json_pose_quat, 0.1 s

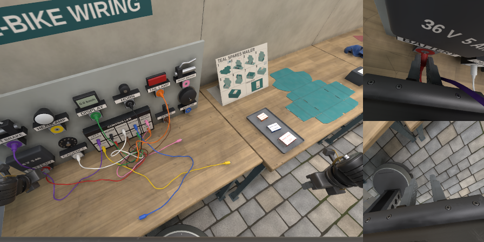R 320 -491 952, 10 1 -99, 10 -99 0, 28. L 407 631 856, 61 15 -78, 47 -86 20, 14. Base. Head 0 52. Camera 122 -3 1595, 62 0 -78, 0 -100 0
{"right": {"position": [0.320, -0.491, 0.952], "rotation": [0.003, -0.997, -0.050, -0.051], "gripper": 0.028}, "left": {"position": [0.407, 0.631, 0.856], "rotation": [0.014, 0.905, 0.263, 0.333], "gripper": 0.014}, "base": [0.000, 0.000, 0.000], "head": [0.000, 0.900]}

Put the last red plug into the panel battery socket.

{"right": {"position": [0.321, -0.489, 0.952], "rotation": [0.002, -0.998, -0.050, -0.049]}, "left": {"position": [0.422, 0.640, 0.854], "rotation": [0.011, 0.902, 0.266, 0.339], "gripper": 0.000}, "head": [0.000, 0.902]}
